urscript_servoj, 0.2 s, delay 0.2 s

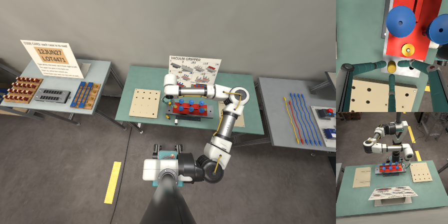R joints 109 28 -97 117 101 -85 -67, 510 -11 105, 0 0 -100, -90 44 0, 31, tips 0 -22 199, 19 11 199, -18 10 199. Torso joints 296. Base. Camera 104 -5 955, 36 1 -93, 1 -100 0
servoj([1.8952, 0.4963, -1.6895, 2.0348, 1.7575, -1.4772, -1.1743])
rq_move(211)
set_thumb([0.000, -0.022, 0.199])
set_index([0.019, 0.011, 0.199])
set_middle([-0.018, 0.010, 0.199])
set_torso([0.296])
set_base([0.000, 0.000, 0.0000])

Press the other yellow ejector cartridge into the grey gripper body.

servoj([1.9533, 0.4666, -1.6765, 2.0413, 1.8219, -1.5149, -1.0489])
rq_move(205)
set_thumb([0.000, -0.024, 0.199])
set_index([0.020, 0.012, 0.199])
set_middle([-0.021, 0.012, 0.199])
set_base([0.000, 0.000, 0.0001])
